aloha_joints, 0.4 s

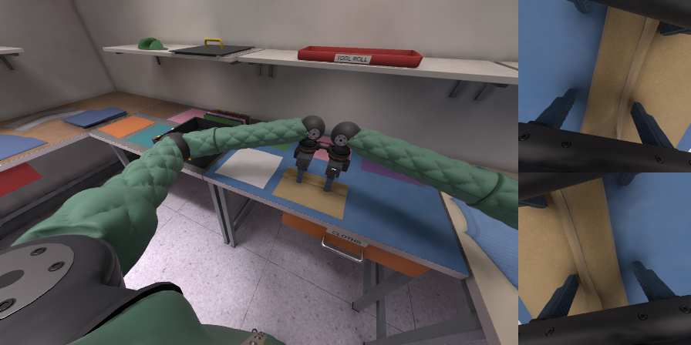R joints 78 31 -81 107 80 -95 -12, 715 -15 780, 0 0 -100, 100 -5 0, 82. L joints 72 37 -73 110 78 -100 -23, 720 94 780, 0 0 -100, -100 5 0, 83. Torso joints 500. Base. Camera 141 35 1267, 69 31 -66, 41 -91 0
[1.253, 0.653, -1.279, 1.919, 1.353, -1.737, -0.408, 0.75, 1.362, 0.537, -1.419, 1.875, 1.401, -1.666, -0.205, 0.75, 0.500, 0.000, 0.000, 0.000]

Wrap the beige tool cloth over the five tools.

[1.247, 0.654, -1.282, 1.918, 1.346, -1.731, -0.410, 0.75, 1.356, 0.537, -1.422, 1.874, 1.393, -1.661, -0.206, 0.75, 0.500, 0.000, 0.000, 0.000]
